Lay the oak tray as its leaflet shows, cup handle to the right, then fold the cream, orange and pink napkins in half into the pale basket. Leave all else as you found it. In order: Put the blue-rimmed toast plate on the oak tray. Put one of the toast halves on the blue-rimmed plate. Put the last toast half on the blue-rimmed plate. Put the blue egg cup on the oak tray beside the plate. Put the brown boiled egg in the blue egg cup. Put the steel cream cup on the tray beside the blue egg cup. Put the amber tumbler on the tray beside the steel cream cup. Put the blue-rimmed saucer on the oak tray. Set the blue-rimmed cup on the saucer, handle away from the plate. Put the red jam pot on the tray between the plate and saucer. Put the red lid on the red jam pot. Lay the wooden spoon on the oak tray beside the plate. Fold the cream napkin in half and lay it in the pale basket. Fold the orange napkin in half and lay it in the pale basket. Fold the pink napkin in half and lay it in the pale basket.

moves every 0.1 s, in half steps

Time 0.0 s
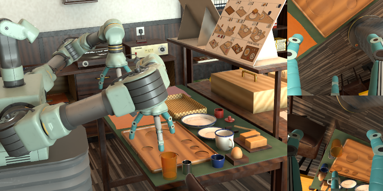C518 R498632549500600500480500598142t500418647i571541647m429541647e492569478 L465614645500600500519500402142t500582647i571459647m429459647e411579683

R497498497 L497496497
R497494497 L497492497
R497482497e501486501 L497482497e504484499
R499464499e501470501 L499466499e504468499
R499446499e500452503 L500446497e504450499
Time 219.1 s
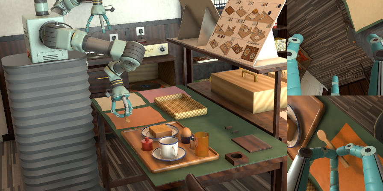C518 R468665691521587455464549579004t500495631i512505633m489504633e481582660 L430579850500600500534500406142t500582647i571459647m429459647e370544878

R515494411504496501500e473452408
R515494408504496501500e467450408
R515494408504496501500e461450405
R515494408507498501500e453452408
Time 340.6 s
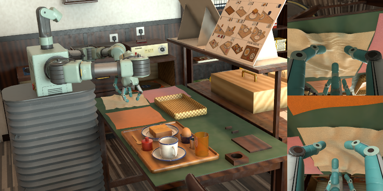C518 R473666769501597524406493534047t500468647i527516646m473516647e487603687 L462666806510597478575507566046t500531646i527484646m473484647e406619866

R465500488503498508500 L460500497
R469500489501498507500 L466500497494500506500
R476500490501498504500 L473498499
R480498492501498504500 L479498499497500503500
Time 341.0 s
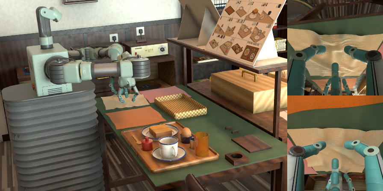C518 R467666768497597525406489532047t500468647i527516646m473516647e487604685 L456667806507597475574512566046t500531646i527484646m473484647e402620868

R487498493 L486498500
R493498496501500501500
L496498499
hold
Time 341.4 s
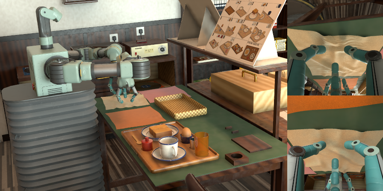C518 R466667767496597526406487532047t500468647i527516646m473516647e487605684 L455667806506597475574513566046t500531646i527484646m473484647e401620869

hold
R499500499 L499500499
R499504499 L501504499
R500508497 L503508500
R501510499 L504510499
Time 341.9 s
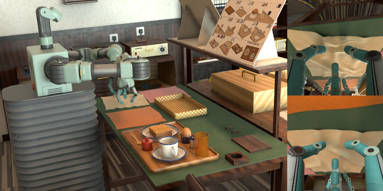C518 R466668767496597526406487532047t500468647i527516646m473516647e487605684 L455668806506597475574513566046t500531646i527484646m473484647e401621869

R501512499 L503512500
R501514499 L503514500
R500516497 L503514500
R499514499 L501514499
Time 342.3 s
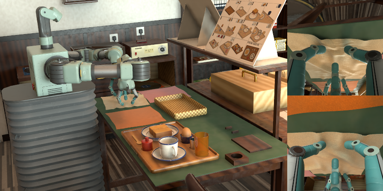C518 R467670767496597526406487532047t500468647i527516646m473516647e487607684 L456670807506597475574513566046t500531646i527484646m473484647e401622868

R499512499 L500512497
R499510499 L499510499
R499508499 L499508499
R499506499 L499506499
